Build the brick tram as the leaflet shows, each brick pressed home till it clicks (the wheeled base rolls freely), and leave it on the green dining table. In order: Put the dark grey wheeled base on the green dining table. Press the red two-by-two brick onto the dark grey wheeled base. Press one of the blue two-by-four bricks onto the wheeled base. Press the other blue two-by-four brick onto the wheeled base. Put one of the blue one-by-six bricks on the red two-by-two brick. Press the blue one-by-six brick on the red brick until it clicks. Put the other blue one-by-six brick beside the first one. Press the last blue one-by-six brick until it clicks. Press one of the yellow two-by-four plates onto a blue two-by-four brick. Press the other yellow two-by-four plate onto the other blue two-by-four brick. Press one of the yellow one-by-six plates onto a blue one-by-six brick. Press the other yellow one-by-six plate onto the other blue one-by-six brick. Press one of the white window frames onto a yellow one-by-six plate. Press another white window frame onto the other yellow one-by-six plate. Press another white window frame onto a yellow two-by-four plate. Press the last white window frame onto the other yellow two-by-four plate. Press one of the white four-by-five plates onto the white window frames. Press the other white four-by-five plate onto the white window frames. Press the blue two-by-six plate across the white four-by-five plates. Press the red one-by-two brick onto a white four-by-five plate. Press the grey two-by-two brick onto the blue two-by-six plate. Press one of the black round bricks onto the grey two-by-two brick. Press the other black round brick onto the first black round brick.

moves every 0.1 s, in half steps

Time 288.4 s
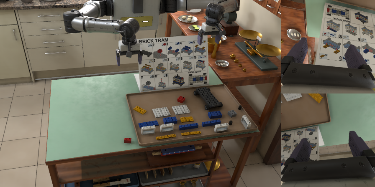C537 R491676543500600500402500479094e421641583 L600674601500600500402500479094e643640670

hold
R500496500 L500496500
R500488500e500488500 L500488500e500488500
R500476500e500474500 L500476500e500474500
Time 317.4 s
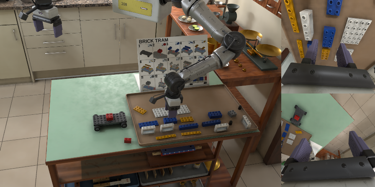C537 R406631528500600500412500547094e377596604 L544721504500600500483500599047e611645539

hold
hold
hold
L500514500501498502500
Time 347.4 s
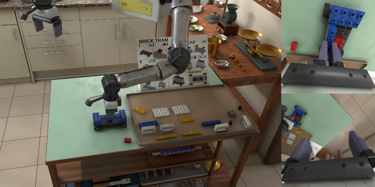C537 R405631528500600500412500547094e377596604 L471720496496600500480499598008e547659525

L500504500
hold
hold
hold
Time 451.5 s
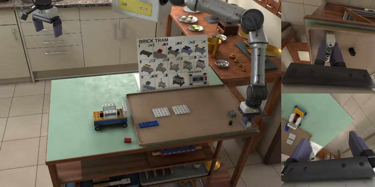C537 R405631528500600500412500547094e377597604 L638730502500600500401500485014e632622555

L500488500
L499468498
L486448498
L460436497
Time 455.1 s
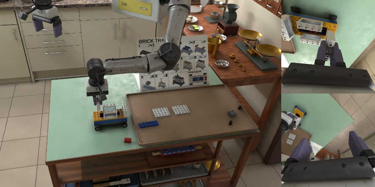C537 R405631528500600500412500547094e377596604 L455704498499600501402500480014e535653523

L464562499498500501500
L487556500
L499542498
L502526499
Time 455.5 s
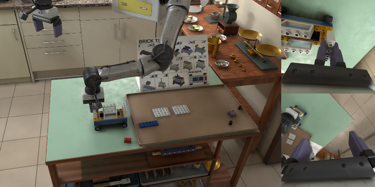C537 R405631528500600500412500547094e377596604 L452714498499600500402499480014e528657527

L502514499
hold
L500504500
hold
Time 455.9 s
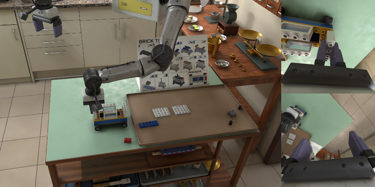C537 R405631528500600500412500547094e377596604 L452715498499600500402499480014e528657528

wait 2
L501502502
L501504502
L500504500
L500504500
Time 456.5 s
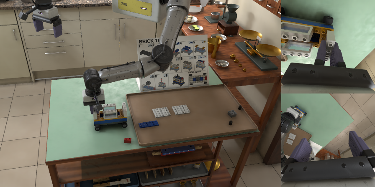C537 R405631528500600500412500547094e377596604 L452716498499600500402499480014e528658528

L500504500
L501506502
L501504502
hold
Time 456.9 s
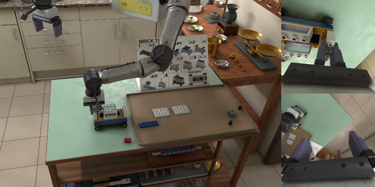C537 R405631528500600500412500547094e377596604 L452717498499600500402499480014e528658528

hold
hold
L502508503
L504512505
L505516506
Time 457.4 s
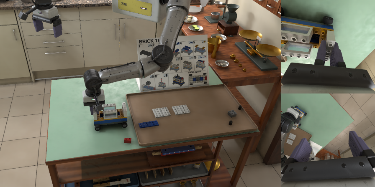C537 R405631528500600500412500547094e377596604 L453717498498600500402498480014e529658528

L506520508
hold
L503514508502500499500
L501510504
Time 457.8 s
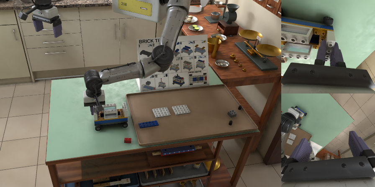C537 R405631528500600500412500547094e377596604 L453717499499600500402499480014e529659528

L498506501
L498502501
L498500501
hold
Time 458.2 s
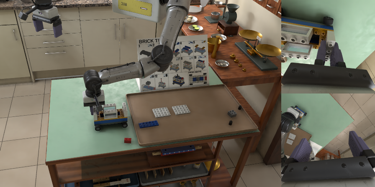C537 R405631528500600500412500547094e377596604 L453717499499600500402499480014e528658528

hold
hold
L500500500
hold
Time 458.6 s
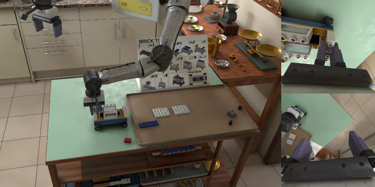C537 R405631528500600500412500547094e377596604 L453717499499600500402499480014e528658528

L500500500500500500538
hold
hold
hold
hold
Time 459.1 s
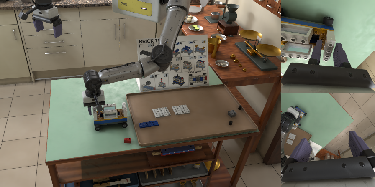C537 R405631528500600500412500547094e377596604 L453717499499600500402499480035e528658528

hold
hold
hold
L500490500
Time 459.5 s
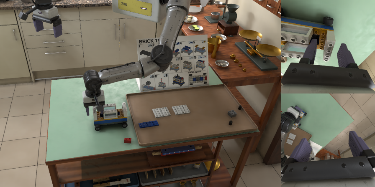C537 R405631528500600500412500547094e377596604 L453717499499600500402499480052e528658528

L500472500
L506450501500504500500
L518438504500510500500e532474476
L534442509502518499500
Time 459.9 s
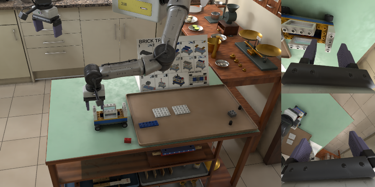C537 R405631528500600500412500547094e377596604 L454708499499600500401499483052e532655525

L552456513502528499500
L563476518500534500500
L570490520500536500500
L573500521502536499500
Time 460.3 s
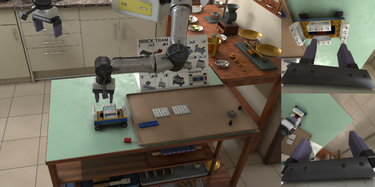C537 R405631528500600500412500547094e377596604 L466702502499600500400499506052e546653522

L572506519502536499500
L570510520500536500500
L570512520500536500500
L570512520502536499500
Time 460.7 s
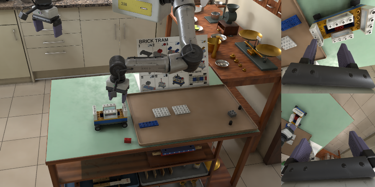C537 R405631528500600500412500547094e377596604 L482703507499600500405499532052e562653522

L570512520502536499500
L570512520500536500500
L572512519500536500500
L572512519500536500500
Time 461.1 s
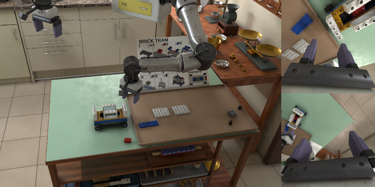C537 R405631528500600500412500547094e377596604 L497706511499600500417499556052e577651524

L570512520502536499500e564478512
L570510520500536497500
L569510519500536500500
L569512519500536500500
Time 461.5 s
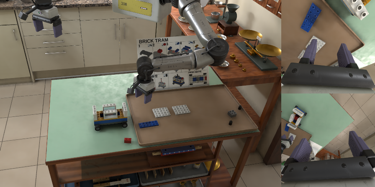C537 R405631528500600500412500547094e377596604 L511708515500600500436500577052e591647527

L570512520500536500500
L569514519500536500500
L569518519500536500500
L563528518500534500500
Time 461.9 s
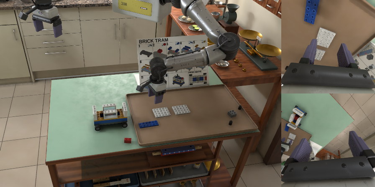C537 R405631528500600500412500547094e377596604 L526711519500600500458500591052e604642533

L555540516500532500500
L538546511500524500500
L518544504500512500500
L504530502
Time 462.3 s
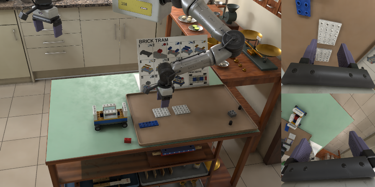C537 R406631528500600500412500547094e377596604 L535720521500600500475500597052e609642536

L500514500
hold
L500500500
hold
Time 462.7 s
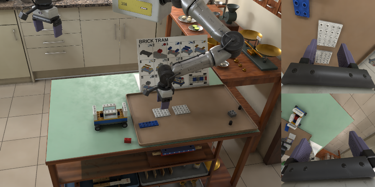C537 R406631528500600500412500547094e377596604 L535722521500600500475500597052e608643537

hold
L500510500500500500521
L500520500
L500526500
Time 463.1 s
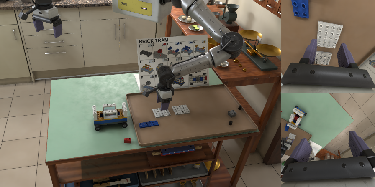C537 R405631528500600500412500547094e377596604 L535724521500600500475500597052e608644537

L500524500
L500524500
L500524500
L498524501
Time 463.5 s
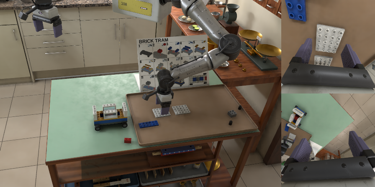C537 R405631528500600500412500547094e377596604 L535729521499600500475500597073e606646537

L500522500
L500518500
L499514498
L499510498
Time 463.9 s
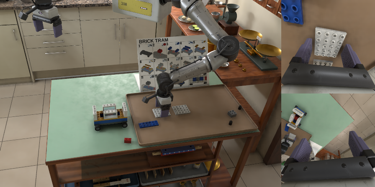C537 R405631528500600500412500547094e377596604 L535733521500600500475500597073e605649537

hold
L501502502
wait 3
L500500500500500500460
L500500500500500500460
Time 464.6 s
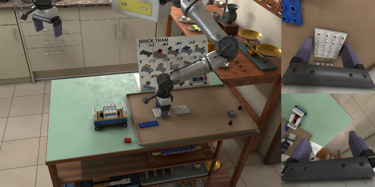C537 R405631528500600500412500547094e377596604 L535734521499600500475500597073e605649537

L500500500500500500460
hold
L500500500500500500460
L500500500500500500460
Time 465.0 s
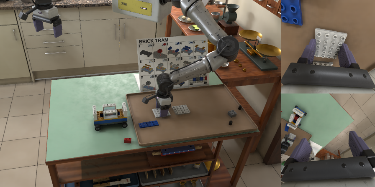C537 R405631528500600500412500547094e377596604 L535734521499600500475500597057e605649537

L500500500500500500490
L500500500500500500490
L500488500500500500490
L500468500
L496442498e508470491
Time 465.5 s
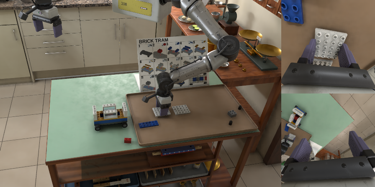C537 R405631528500600500412500547094e377596604 L535731522499600500475500597057e606647537

L491420494
L472412489
L444418482502502499500
L419434475502504499500
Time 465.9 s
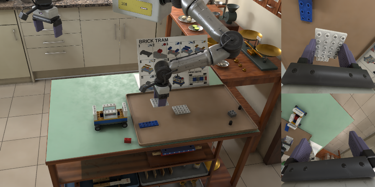C537 R406631528500600500412500547094e377596604 L529714519500600500475500597057e605642533

L404452469
L399468468500502500500
L396480468500504500500
L395486466
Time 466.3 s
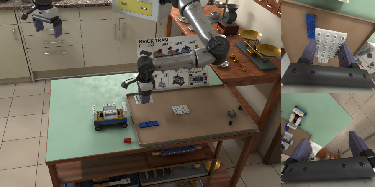C537 R406631528500600500412500547094e377596604 L508706513500600501478499597057e587646525

L394488465498502501500e397508469
L398490467498502501500
L408494471
L432504479500502500500
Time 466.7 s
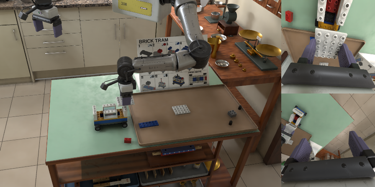C537 R405631528500600500412500547094e377596604 L486704506500600501479499598057e566647520

L458516487
L480522493
L493520498
L498514501
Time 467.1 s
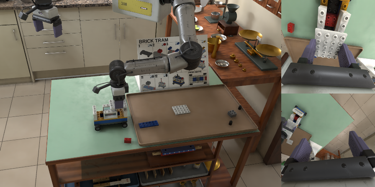C537 R405631528500600500412500547094e377596604 L480708504500600501480499598057e559649520

L502508499
hold
hold
L500500500
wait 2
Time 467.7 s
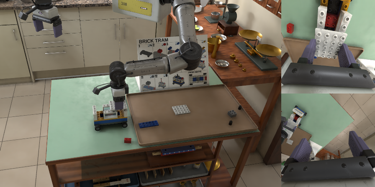C537 R405631528500600500412500547094e377596604 L480709504500600501480499598057e559650520

L500506500
L501510502
L501510502
L500506500
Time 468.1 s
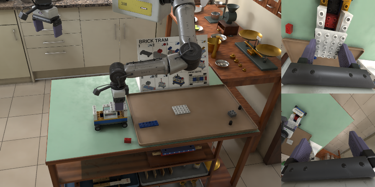C537 R405631528500600500412500547094e377596604 L480710504500600501480499598057e559650521

L500504500
L500504503
L501504502
hold
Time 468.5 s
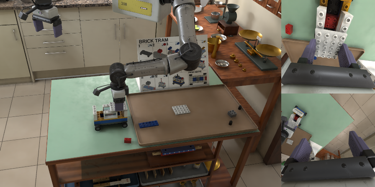C537 R405631528500600500412500547094e377596604 L480711504500600500480500598057e559651521

L501504502500500500500
hold
hold
L502512503
L505520506
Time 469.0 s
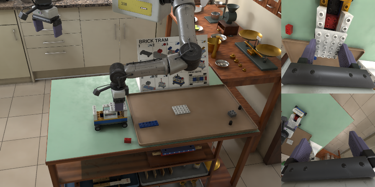C537 R405631528500600500412500547094e377596604 L480711504499600500480500598057e559651521

L506522508
L507524510
L504522509
L504524509
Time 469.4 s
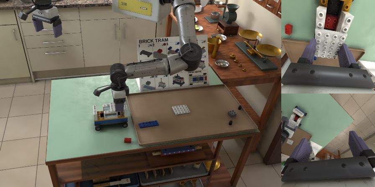C537 R405631527500600500412500547094e377596604 L480712504499600500480500598057e559651521

L506524511
hold
L502518506
L500510503
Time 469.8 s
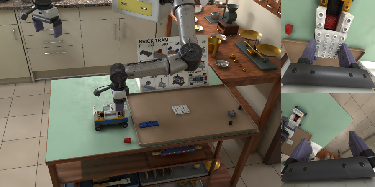C537 R405631528500600500412500547094e377596604 L480712504499600500480500598057e560651521

L498504501
L500502500
L500500500
hold
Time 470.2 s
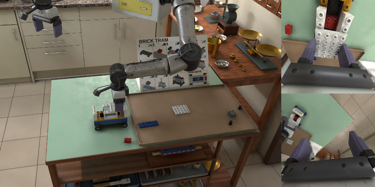C537 R405631528500600500412500547094e377596604 L480712504499600500480500598057e559651521

L500500500
hold
L500500500502500499517
hold
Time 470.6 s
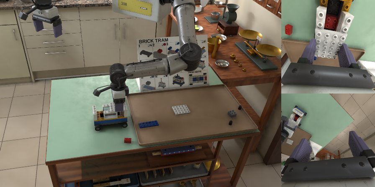C537 R405631528500600500412500547094e377596604 L480712504499600500480500598057e559651521

hold
hold
hold
hold
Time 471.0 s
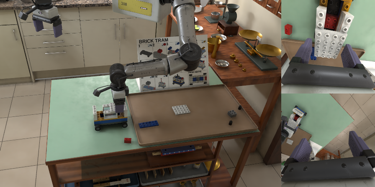C537 R405631528500600500412500547094e377596604 L480712504500600500480499598074e559651521

L500498500
L501482502
L507466502
L533462508
